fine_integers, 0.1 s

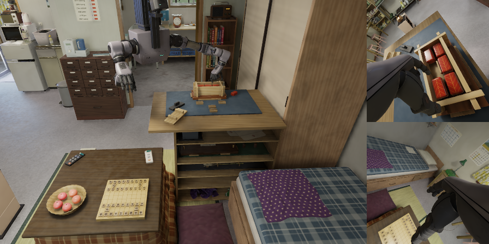R 593 -424 391, 0 0 -100, 100 0 0, 96, tips 15 -12 123, 26 105 124, 5 106 125, -16 106 122, -40 102 103. L 367 435 164, 11 23 -97, 29 92 25, 49, tips 15 -3 124, 24 -90 126, 5 -43 74, -11 -40 66, -27 -38 59. Base. Camera 1811 -836 914, -72 46 -52, 54 84 -1
59261,-42441,39093,-22210,-22213,-5,9600,1502,-1207,12306,2592,10544,12443,500,10634,12532,-1610,10619,12174,-3972,10202,10318,36680,43493,16438,4624,30124,3803,4903,1495,-274,12441,2443,-9005,12565,500,-4348,7449,-1129,-3995,6595,-2704,-3760,5935,0,0,0

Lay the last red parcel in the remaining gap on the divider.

59261,-42455,39119,-22216,-22215,0,9600,1499,-1201,12307,2591,10539,12445,500,10631,12533,-1610,10615,12175,-3972,10200,10320,38191,47078,16372,2371,30762,3035,5075,1504,-183,12435,2458,-9062,12560,500,-4370,7381,-1138,-4006,6652,-2710,-3758,5943,0,0,0
